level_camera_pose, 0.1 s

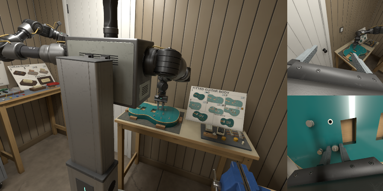R 174 501 1108, 0 100 1, -95 0 30, 28. L -519 -12 1138, 84 29 46, 40 25 -88, 110. Base. Camera 1422, 2 33 94, 100 -6 0
R544625527500600501405500530028 L370497534584529546540525412110 B500500500

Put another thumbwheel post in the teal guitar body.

R543625527500600501405500530034
